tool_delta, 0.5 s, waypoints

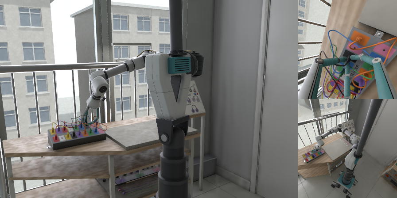R -399 427 1510, -42 84 34, 36 50 -79, 7, tips 0 -7 198, 14 8 199, -6 2 198. Base. Camera 533, 0 18 98, 100 1 0

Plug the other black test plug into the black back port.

R505503513500500500499t500514495i480488492m518490492
